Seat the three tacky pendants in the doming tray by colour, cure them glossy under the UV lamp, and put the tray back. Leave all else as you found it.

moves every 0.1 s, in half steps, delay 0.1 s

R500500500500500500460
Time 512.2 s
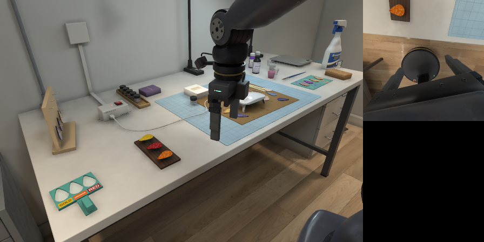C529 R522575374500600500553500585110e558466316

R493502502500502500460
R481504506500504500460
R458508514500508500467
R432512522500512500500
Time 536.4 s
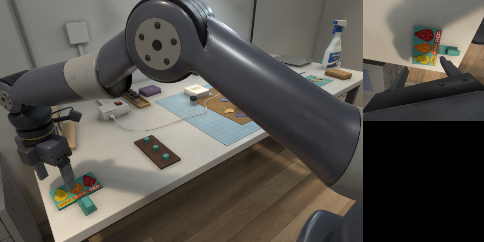C529 R420597354500600500593500463084e494512325

R547494478500420500500
R552498477500420500500
R552500477500420500500
R547500478500424500500
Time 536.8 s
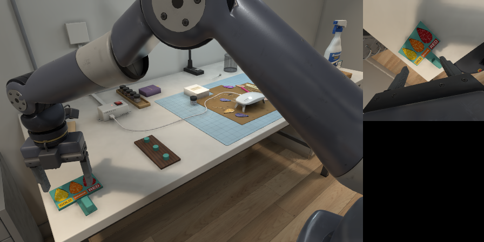C529 R430596349500600500598500522084e500501322

R544500481500432500500
R532500487501450498500
R520500492501468498500
R510498495
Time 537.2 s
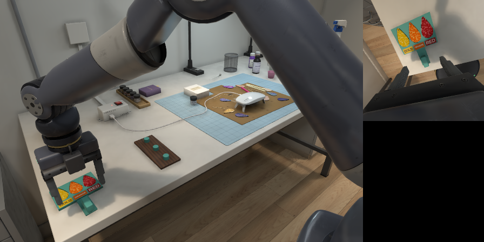C529 R437597346500600501578500562084e505494320

R506498500500496500500
R502498501
hold
hold
hold
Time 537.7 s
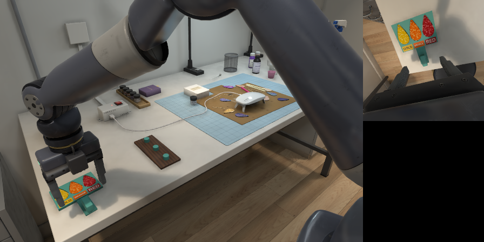C529 R438597345500600501576500565084e506494320

R502512501500500500460
R501524503500500500460
R501534503498500499460
R501536503499500502460
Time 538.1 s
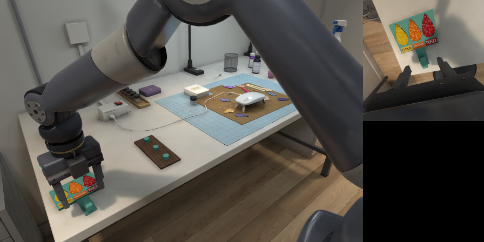C529 R438600345500600500576499565066e505495320

R502532501
R503522499
R503510499
R502504501
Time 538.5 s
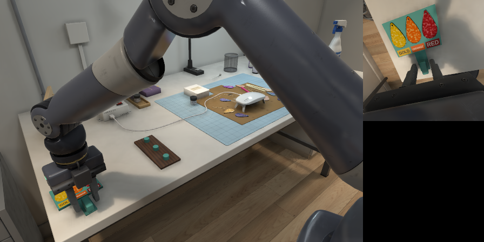C529 R438607346500600500576500565031e502498321

hold
R502498501500500500478
hold
hold
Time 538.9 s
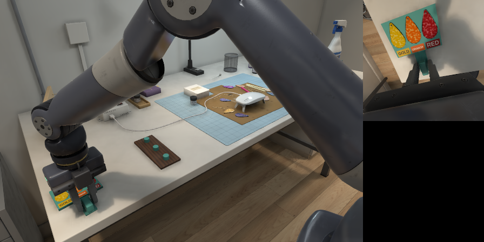C529 R438607346500600500576500565025e502499321

hold
hold
hold
R502484501
R502468501
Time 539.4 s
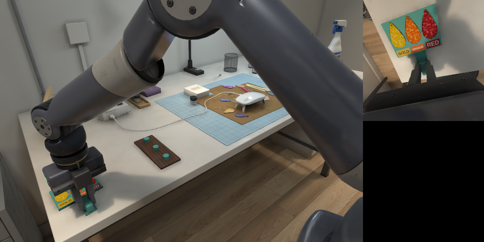C529 R438607346500600500576500565015e502499321

R504444501
R511426504
R537430516500496500500
R563448531500492500500
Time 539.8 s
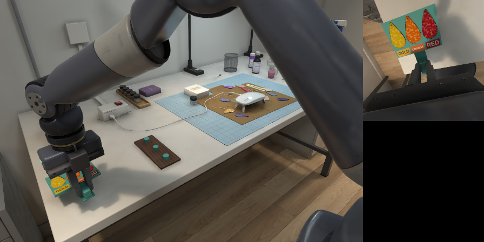C529 R440594346500600500575500566015e507493320

R583470542500490500500
R596488546500490500500
R602498548501488498500
R602498550501488498500
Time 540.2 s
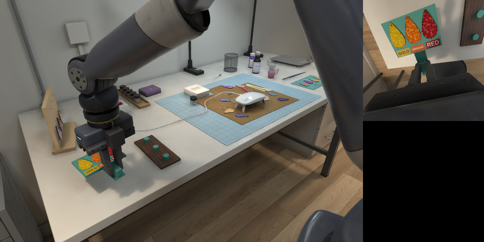C529 R458589356499600500570500571015e518484322

R602498550500488500500
R602498550500488500500
R602498548501490498500
R598498547501490498500
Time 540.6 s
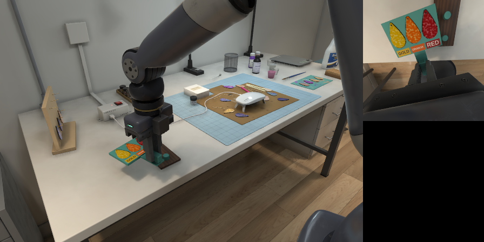C529 R477589365499600500564501577015e530478326

R600498549500488500500
R600498549500488500500
R598498549501488498500
R598498549501488498500
